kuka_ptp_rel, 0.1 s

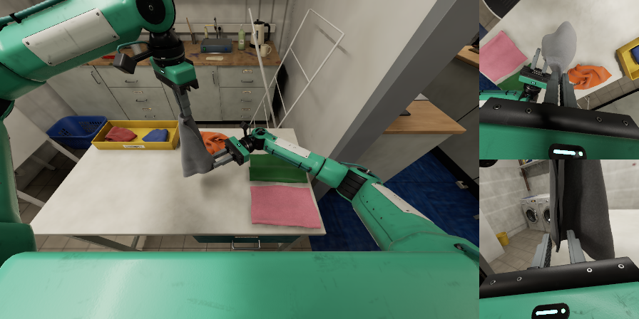R joints 52 21 -69 83 -36 68 -89, 488 92 1053, -55 83 0, 83 55 -1, 26. L joints 104 39 -80 110 107 -104 -151, 504 147 1260, -1 0 -100, 71 70 0, 4. Torso joints 733. Base. Head 0 52. Camera 132 1 1517, 62 0 -79, 0 -100 0

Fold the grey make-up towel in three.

R: GRIP(0.0)
L: GRIP(0.0)
